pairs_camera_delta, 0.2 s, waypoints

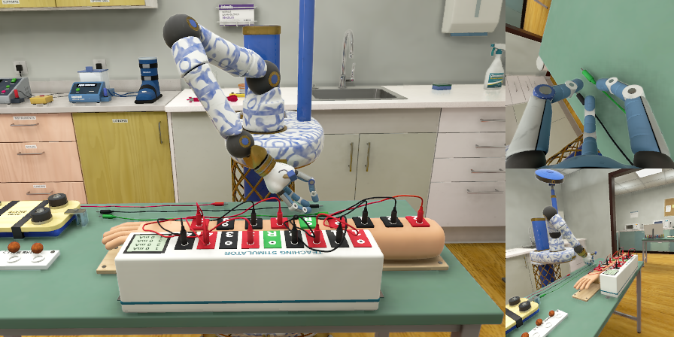R 154 96 1076, 74 64 22, -67 69 26, 24, tips 0 -20 147, 17 10 147, -17 10 147. Base. Camera 1297, -2 -94 -34

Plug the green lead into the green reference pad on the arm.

position x=+1 y=+2 z=+1 rotation rx=+0.0 ry=+0.0 rz=+0.1 grip=-1 thumb thumb_x=+0 thumb_y=+0 thumb_z=+0 index index_x=+0 index_y=+1 index_z=+0 middle middle_x=+0 middle_y=-1 middle_z=+0 | base forward=+0 left=+0 turn_left=+0.0
